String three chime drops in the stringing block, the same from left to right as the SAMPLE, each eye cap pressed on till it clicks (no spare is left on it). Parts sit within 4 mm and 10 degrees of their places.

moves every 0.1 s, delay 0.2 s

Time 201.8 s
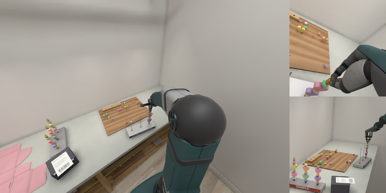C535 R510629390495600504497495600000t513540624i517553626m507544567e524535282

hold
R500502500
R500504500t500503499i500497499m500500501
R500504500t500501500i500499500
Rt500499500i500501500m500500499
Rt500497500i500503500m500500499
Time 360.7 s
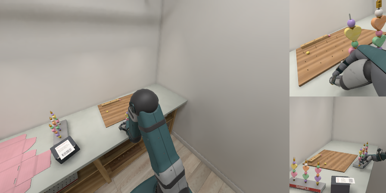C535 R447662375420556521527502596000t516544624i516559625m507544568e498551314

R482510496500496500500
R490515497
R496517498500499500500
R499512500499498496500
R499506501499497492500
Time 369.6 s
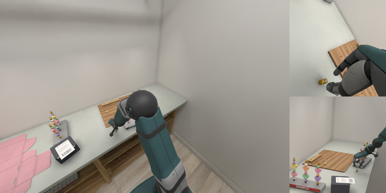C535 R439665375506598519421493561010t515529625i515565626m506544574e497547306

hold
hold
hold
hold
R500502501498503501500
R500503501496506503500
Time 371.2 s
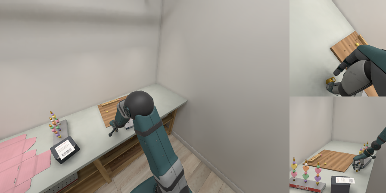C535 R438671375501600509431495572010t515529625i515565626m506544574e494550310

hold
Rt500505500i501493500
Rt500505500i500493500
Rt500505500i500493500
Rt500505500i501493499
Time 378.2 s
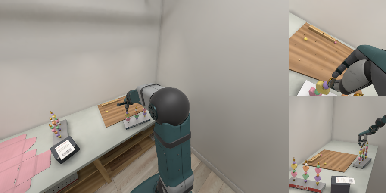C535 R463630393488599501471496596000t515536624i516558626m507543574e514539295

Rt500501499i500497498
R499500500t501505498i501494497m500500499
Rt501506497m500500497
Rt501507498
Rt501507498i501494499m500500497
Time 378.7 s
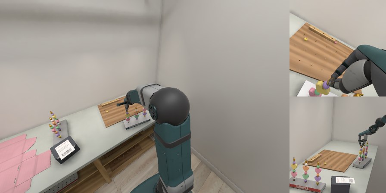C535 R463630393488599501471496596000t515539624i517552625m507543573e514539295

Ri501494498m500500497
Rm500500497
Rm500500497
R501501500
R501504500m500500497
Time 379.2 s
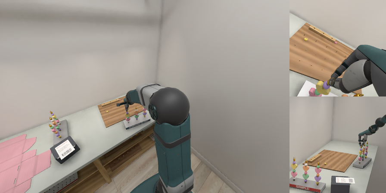C535 R463630393488599501471496596000t515540624i517552625m507543568e514539295

R501509500
R500513499
R500516499t501505499i500496499m500501498
R500515499i501495499m500501499
R501515499
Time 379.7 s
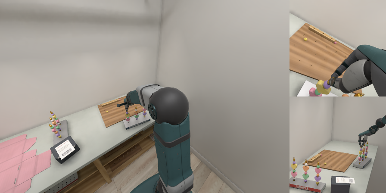C535 R463631394487599502471494596000t515540624i517552625m507543565e514539296

hold
Rm500500501
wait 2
R500509499
R500502500
R500497501
R500492501
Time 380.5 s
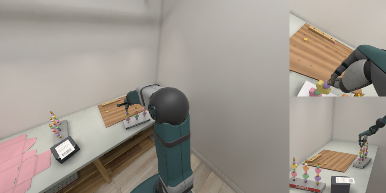C535 R463631393487599502471495596000t515540624i517553626m507544565e514539296

R500492500
Rt501508497i501492497
hold
Rm500501499
hold
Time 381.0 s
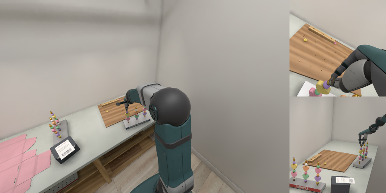C535 R463628393488599501471496596000t515540624i517552626m507544565e514538294

hold
R500500500501496497500
R499500500502493495500
R499499499503491494500
R499499499503492495500
R499500499502495497500
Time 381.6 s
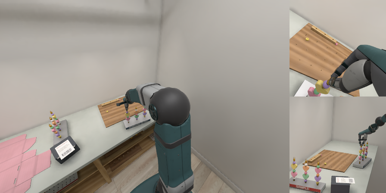C535 R463628393491600502466495594000t515540624i517552625m507545564e514538295

hold
R500500500
hold
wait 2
R500502500
R500504500
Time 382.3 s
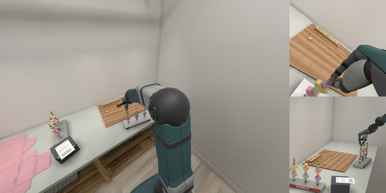C535 R463628393496600504459495591000t515540624i517552625m507545564e514538294

R500505500
R501505500t501506498i501494498m500500499
R501503500t500502499i500498499
Rt500499500i500501500m500500501
Rt500497500i500503500m500500501
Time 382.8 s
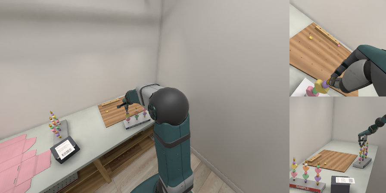C535 R463630393496600504459495591000t515540624i517552625m507545563e514539295

Rt500495500i499505500
Rt500489500i498512499m500499504
Rt500491500i498510500m500497505
Rt500496500i499506500m500499504
R500498500t501495500i500506500
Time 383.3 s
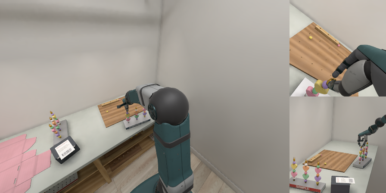C535 R463630393496600504459495591003t515534624i516558625m507545565e514539295

R499488499i500505500m500500502
R498475497500499500500
R497462494500498500500t500498500m500500502
R495456491500498500500m499500502
R494460490500498500500m499500502
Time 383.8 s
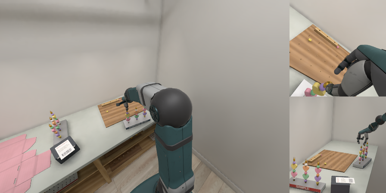C535 R462624392496600504459495591015t515525624i515569625m507543570e515538293

R495469491m500500502
R497483494499499500500m500500502
hold
R499500500
hold
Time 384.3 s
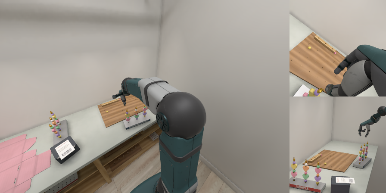C535 R460608388496600504456495590016t515525624i515569625m506543573e518536286

hold
hold
hold
hold
hold
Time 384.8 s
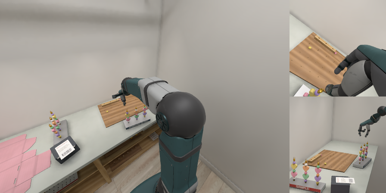C535 R460608388496600504456495590016t515525624i515569625m506543574e518536286

hold
hold
hold
hold
hold
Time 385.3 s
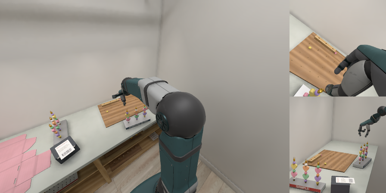C535 R460608388496600504456495590016t515525624i515569625m506543574e518536286

done
